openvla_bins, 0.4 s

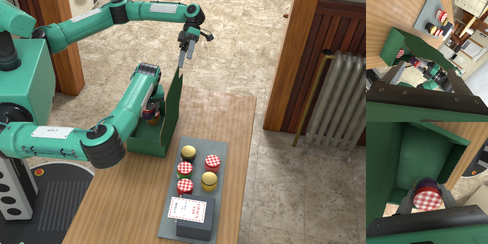R -135 -44 1507, -7 57 82, -96 19 -22, 57. L 7 -244 1553, -20 94 -27, 32 -19 -93, 98. Base. Camera 1172, 3 -70 -71

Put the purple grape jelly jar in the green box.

129 149 150 128 128 128 93 128 128 128 128 128 128 227 128 128 128
